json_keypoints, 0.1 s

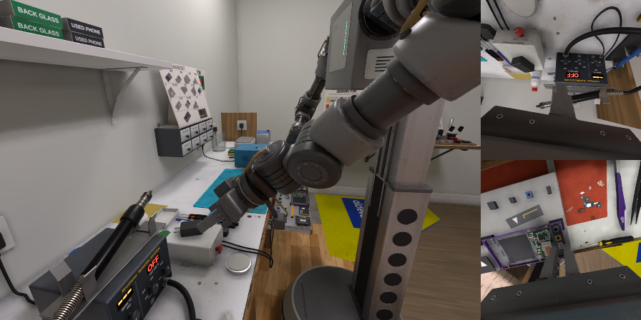R 195 -227 48, 0 0 -100, -8 -100 0, 13. L 474 461 259, 75 -6 -66, 19 97 13, 0. Base. Camera 329 843 528, 16 -94 -30, -99 -16 -3
{"right": {"points": [194.9, -227.3, 167.8, 196.1, -211.0, 47.8, 193.6, -243.9, 47.9]}, "left": {"points": [384.2, 468.1, 338.6, 475.6, 471.2, 260.2, 471.8, 451.7, 257.6]}, "base": [0.0, 0.0, 0.000]}

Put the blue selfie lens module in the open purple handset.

{"right": {"points": [203.6, -224.7, 170.0, 205.1, -207.0, 49.9, 202.0, -242.8, 50.0]}, "left": {"points": [384.3, 468.3, 338.4, 475.7, 471.5, 260.0, 471.9, 451.7, 257.4]}, "base": [0.1, 0.0, 0.000]}
